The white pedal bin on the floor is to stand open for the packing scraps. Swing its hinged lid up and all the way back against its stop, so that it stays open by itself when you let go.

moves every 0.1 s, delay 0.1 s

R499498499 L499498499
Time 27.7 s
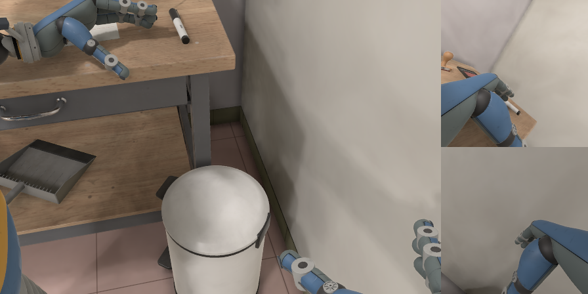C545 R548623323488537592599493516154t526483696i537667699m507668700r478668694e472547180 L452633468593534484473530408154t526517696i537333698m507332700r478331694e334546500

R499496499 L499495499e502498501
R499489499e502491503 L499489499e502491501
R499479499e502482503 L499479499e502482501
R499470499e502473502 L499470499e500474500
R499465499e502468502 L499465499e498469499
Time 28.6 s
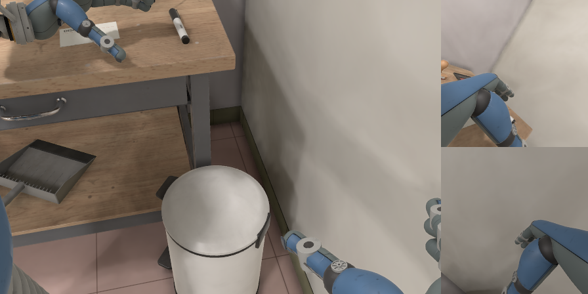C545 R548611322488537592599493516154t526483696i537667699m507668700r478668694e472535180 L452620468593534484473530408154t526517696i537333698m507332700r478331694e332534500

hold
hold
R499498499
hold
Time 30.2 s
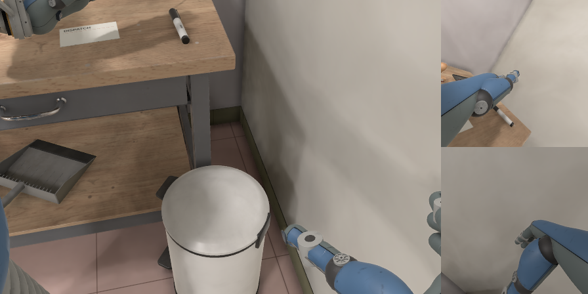C545 R548609323488537592599493516154t526483696i537667699m507668700r478668694e472532180 L452618468593534484473530408041t599339621i545282666m508263670r470277664e334531500

Lt504506505i497574496m501584504r505579508
Lt506506503i498544490m501563489r504569495
Lm500534489r502542486
Li500506497
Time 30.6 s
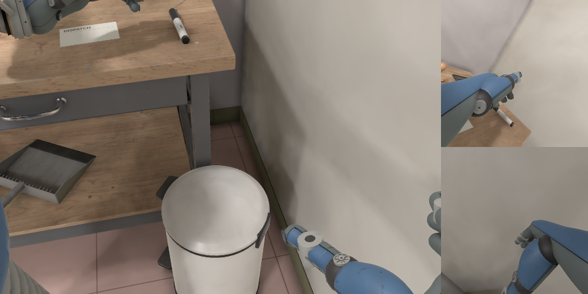C545 R548609322488537592599493516154t526483696i537667699m507668700r478668694e472532180 L452618468593534484473530408000t604346626i541366670m509356679r476363675e334531500

Lm500505500
L500498497i499523487m500525488r501523487
L505496489498502498500t499500500i500510493m500511493r501510493
L511494479496505497500t497499500i500508495m500509494r501508495
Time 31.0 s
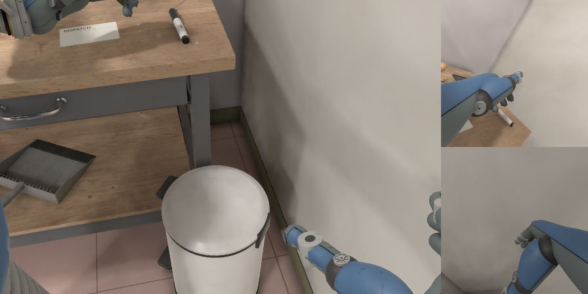C545 R548609323488537592599493516154t526483696i537667699m507668700r478668694e472532180 L452618468593534484473530408000t607348627i541382662m509377671r477386663e334531500

L520491466493508495500t495498500i500505497m500506496r501505496
L528491454490511494500t493497499i499506496m500507496r500506496
L534491445487513494500t492496499i499506496m500507496r500506496
L537494440485514495500t505502501i500503499m500504499r500504499
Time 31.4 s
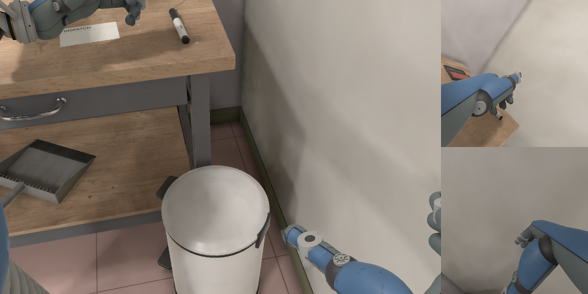C545 R548608322488537592599493516154t526483696i537667699m507668700r478668694e472532180 L459615457593527474467524409000t600345626i540389657m509385666r477392657e341534502

L538498437483514497500
L539503437483513499500
L539511438482512503500t502501500i500501500
L539519440482510507500
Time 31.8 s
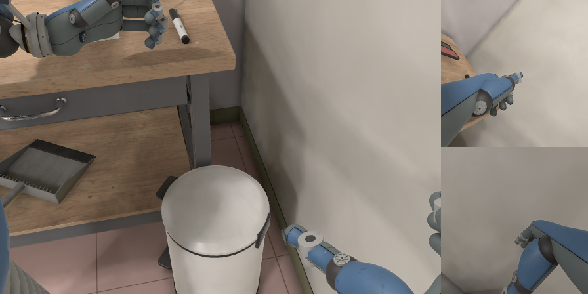C545 R548609323488537592599493516154t526483696i537667699m507668700r478668694e472532180 L469615439589518459456511411000t606348627i540391657m509388665r478395657e363540506

L537530444482508511500
L534539450483505516500
L529548459484503519500
L523554467486500522500
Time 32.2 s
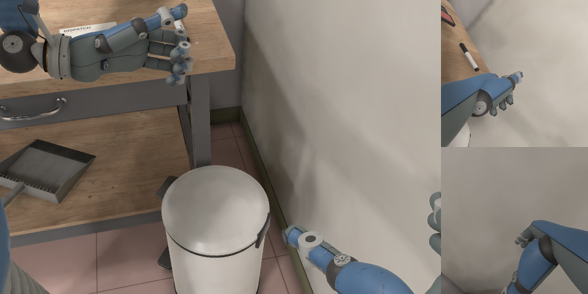C545 R548609322488537592599493516154t526483696i537667699m507668700r478668694e472532180 L483625419583516446448485416000t607348627i540392657m509388665r478396657e390546504

L517558475489498524500
L511561482492496526500
L506563488494495526500e540506484
L502564493496493526500e537507484
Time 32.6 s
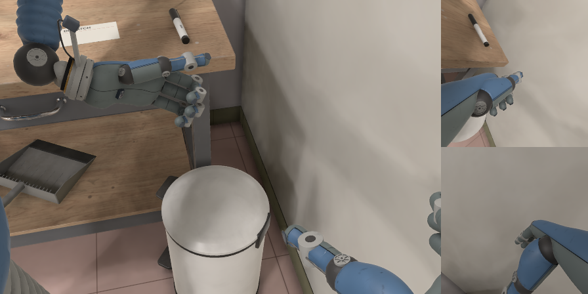C545 R548609322488537592599493516154t526483696i537667699m507668700r478668694e472532180 L489645411578529445457461419000t607348627i540392657m509388665r478396657e408550499

L497565497497492526500
L494566501499491526500
L490567504500490526500
L488566506502490525500
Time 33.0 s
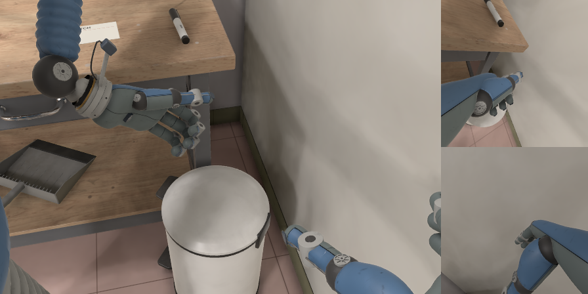C545 R548609322488537592599493516154t526483696i537667699m507668700r478668694e472532180 L488667410573547450477448418000t607348627i540392657m509388665r478396657e418553494

L484566509503489525500
L482566511505488524500
L479565513506487523500e536521470
L478564515507486522500
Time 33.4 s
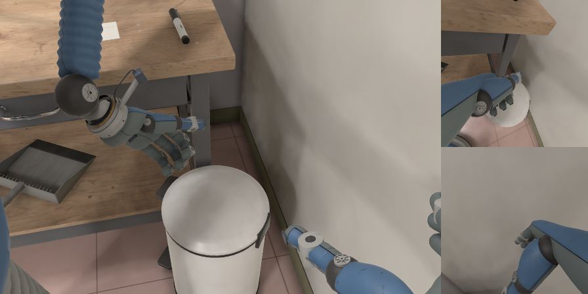C545 R548609322488537592599493516154t526483696i537667699m507668700r478668694e472532180 L483690414563566459501446416000t607348627i540392657m509388665r478396657e429557487

L476563517509486522500
L473562519510485521500
L473560520512485519500
L471559522513485518500
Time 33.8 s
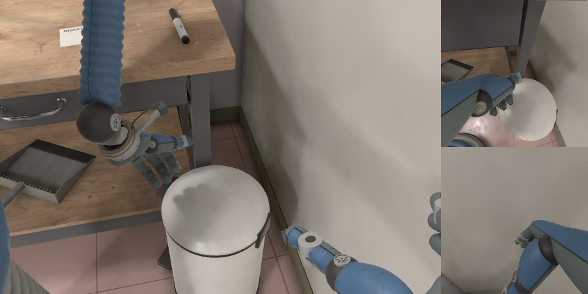C545 R548609322488537592599493516154t526483696i537667699m507668700r478668694e472532180 L475712420552582475526457414000t607348627i540392657m509388665r478396657e439566477

L470557523515484516500e520542457
L469555524516484515500e515546455
L469553524518484514500e510550452
L470549523519485512500
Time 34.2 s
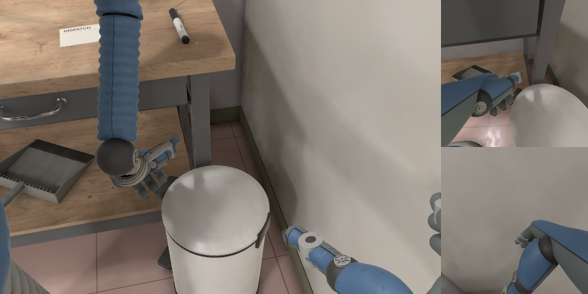C545 R548609322488537592599493516154t526483696i537667699m507668700r478668694e472532180 L465731429539592496548476415000t607348627i540392657m509388665r478396657e445578464

L471544522519486510500
L474537519518488508500
L478528516515490505500
L484519512511493504500
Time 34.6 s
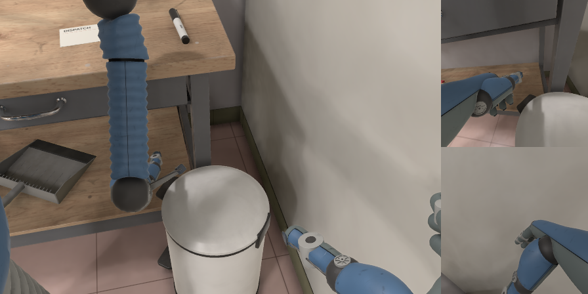C545 R548609322488537592599493516154t526483696i537667699m507668700r478668694e472532180 L456746438528594521562499421000t607348627i540392657m509388665r478396657e446594449

L490510507507496502500
hold
L498500501
hold
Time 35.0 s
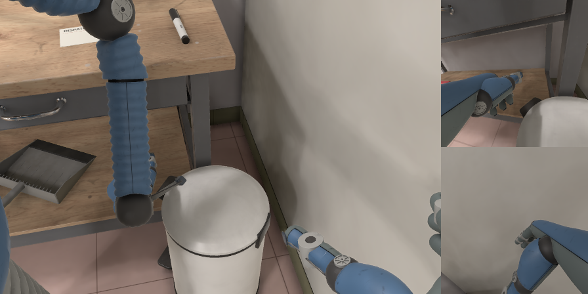C545 R548609322488537592599493516154t526483696i537667699m507668700r478668694e472532180 L452750440524593529566507425000t607348627i540392657m509388665r478396657e445601442

hold
hold
hold
L499498501
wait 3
L500499502
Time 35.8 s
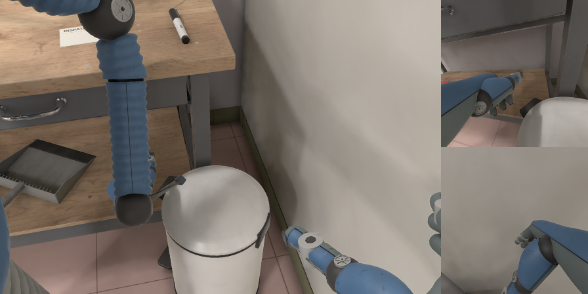C545 R548609322488537592599493516154t526483696i537667699m507668700r478668694e472532180 L452750441524593529565507425000t607348627i540392657m509388665r478396657e445601442

L503503509
L505508517
L508517525
L508524528
L508531527
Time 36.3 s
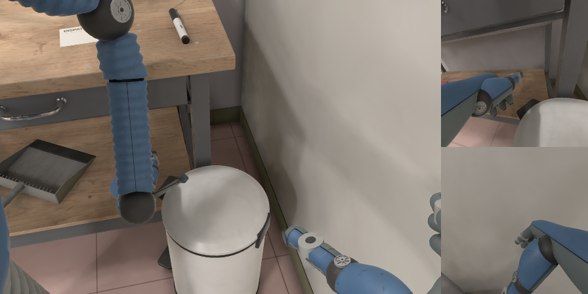C545 R548609322488537592599493516154t526483696i537667699m507668700r478668694e472532180 L454752445524592529566507425000t607348627i540392657m509388665r478396657e444601442

L506536522
L505539516
L503539510
L503534504
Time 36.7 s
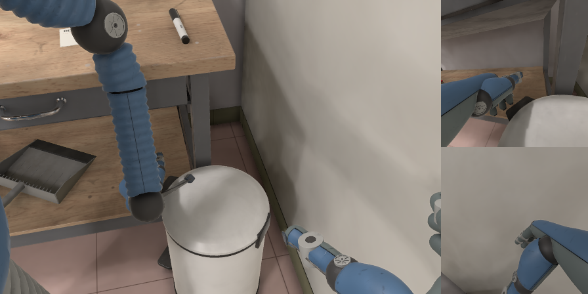C545 R548609322488537592599493516154t526483696i537667699m507668700r478668694e472532180 L456762452524593529566507425000t607348627i540392657m509388665r478396657e440608438

L505528499500500499500
L509520494
L513513492
L515504490
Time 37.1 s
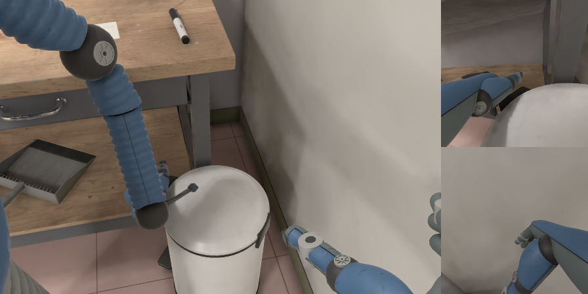C545 R548609322488537592599493516154t526483696i537667699m507668700r478668694e472532180 L458774454524593530566507425000t607348627i540392657m509388665r478396657e435617428

L517497491
L513490492
L510486494
L506482496
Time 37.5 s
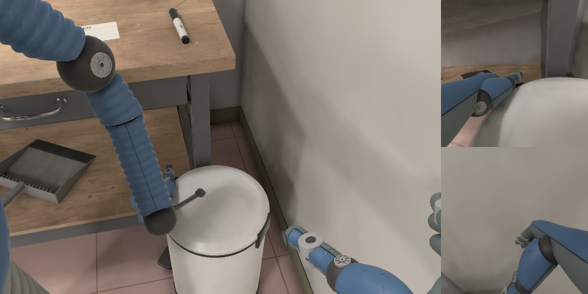C545 R548609322488537592599493516154t526483696i537667699m507668700r478668694e472532180 L463775451524592530566507425000t607348627i540392657m509388665r478396657e436618423

L503480499
L501475500
L502470500i500501499
L503460499e515471531
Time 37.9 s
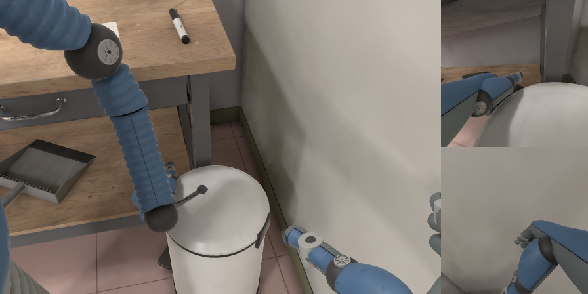C545 R548609322488537592599493516154t526483696i537667699m507668700r478668694e472532180 L464769450524592530566507425000t607348627i540391657m509388665r478396657e440613428

L506451498
L510442495
L515437493
L519435490
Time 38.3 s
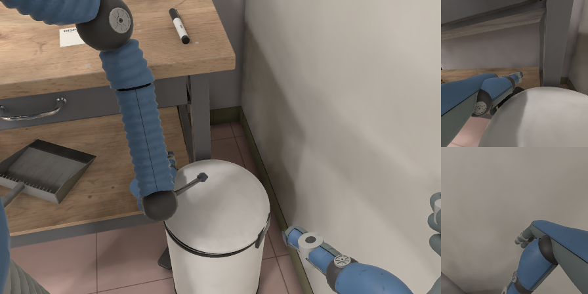C545 R548609322488537592599493516154t526483696i537667699m507668700r478668694e472532180 L466756449525592529566506425000t607348627i540391656m509388665r478396657e445603439

L523434489i500502499
L527435487
L530436485
L532439484e518465507
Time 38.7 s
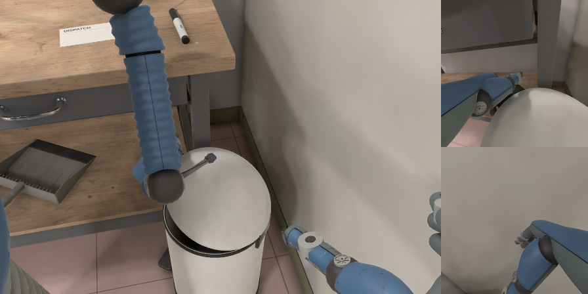C545 R548609322488537592599493516154t526483696i537667699m507668700r478668694e472532180 L472735446525592529566506425000t607348627i540391656m509388665r478396657e452588448

L534441482e517467503
L537444481500500500500e516470500
L540446479500500499500
L543449478499500498500
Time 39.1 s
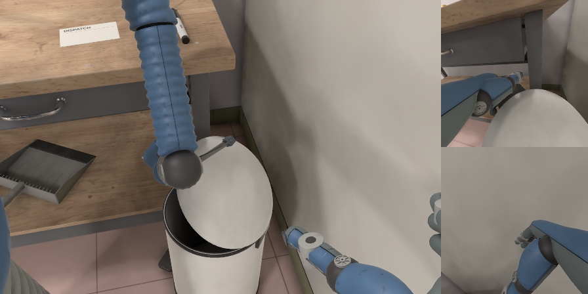C545 R548609322488537592599493516154t526483696i537667699m507668700r478668694e472532180 L482717441525593528566506425000t607348627i540392656m509388665r478396657e457576451

L546452476498500498500
L548455475497500497500
L550459475497500496500
L551463474496500495500
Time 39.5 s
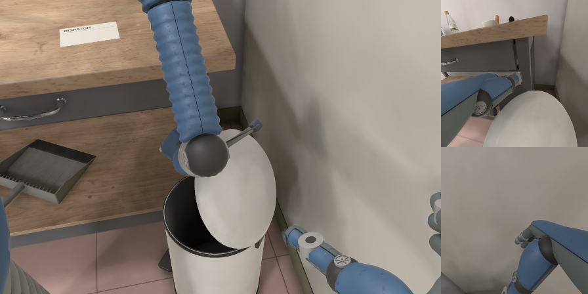C545 R548609322488537592599493516154t526483696i537667699m507668700r478668694e472532180 L496702433526593526566503425000t607348627i540392656m509388665r478396657e462567449

L553467473495500495500i499500500
L554471471494500495500e514489481
L555474472494500495500e513492480
L552479473494501496500i500499500
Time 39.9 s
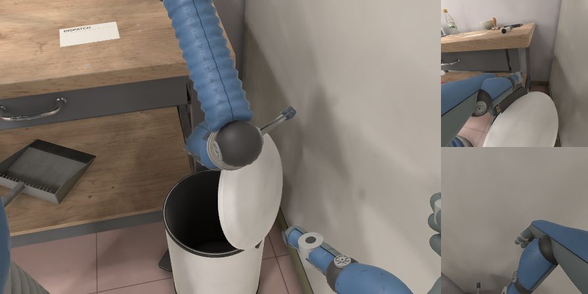C545 R548609322488537592599493516154t526483696i537667699m507668700r478668694e472532180 L511692426530593523566497425000t607348627i540392656m509388665r478396657e467560445

L548483475494501496500i501499500
L542488479495501496500
L535491481496501496500
L529495485497501497500
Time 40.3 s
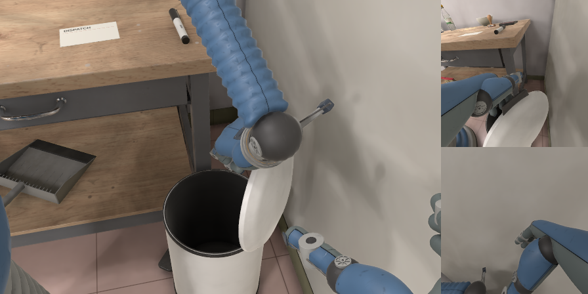C545 R548609322488537592599493516154t526483696i537667699m507668700r478668694e472532180 L530686416533593516566490426000t607348627i540391656m509388665r478396657e470558438

L524496487
L519498490
L515498492
L509498496
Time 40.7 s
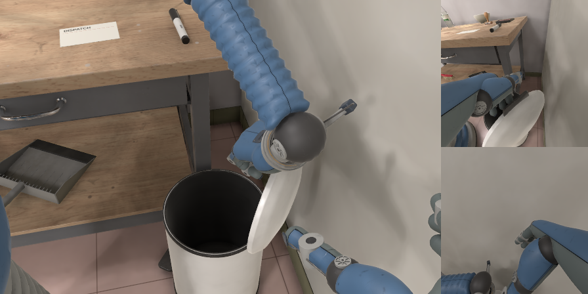C545 R548609322488537592599493516154t526483696i537667699m507668700r478668694e472532180 L539685411534593514566487426000t607348627i540391656m509388665r478396657e473559433

Li500501501
L503500499499501499500
hold
hold
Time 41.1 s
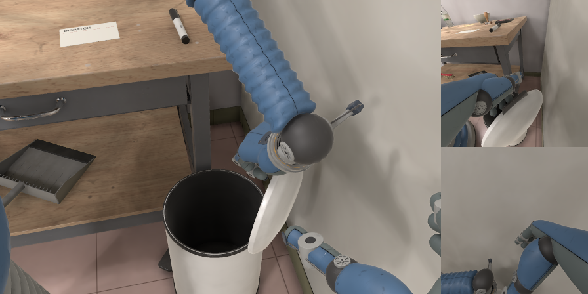C545 R548608322488537592599493516154t526483696i537667699m507668700r478668694e472532180 L541684410535593514566487426000t607348627i540390655m509388665r478396657e473559431

Li500502502
hold
L497499501i501479514m500480512r499481512
L488496504i501475515
